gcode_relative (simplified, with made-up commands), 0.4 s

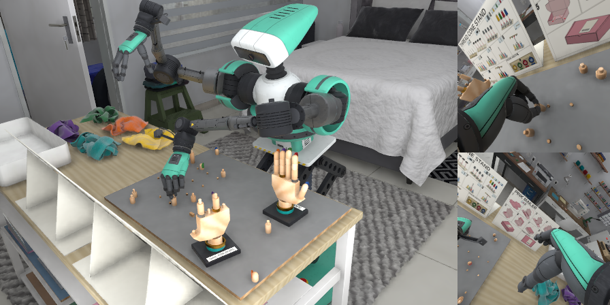R 461 -302 1192, 0 -1 -100, 100 0 0, 96, tips 15 -12 123, 21 106 124, 4 106 125, -13 107 122, -28 104 102. L 543 -49 853, 5 3 -100, -90 -42 -6, 0, tips 15 -36 124, 17 -55 125, 6 -44 72, -10 -40 64, -22 -39 58. Base. Camera 1127 875 1512, -60 -67 -44, -72 69 -6

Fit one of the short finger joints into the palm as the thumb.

T2 G91 G1 X6.3 Y11.7 Z19.7 A0.3 B1.2 C1.1 S0.0
T2 M100 (thumb) 0.1 -0.9 -0.2
T2 M100 (middle) 0.0 -0.1 -2.6
T2 M100 (ring) 0.1 0.1 -2.8
T2 M100 (little) 0.8 -0.5 -1.6
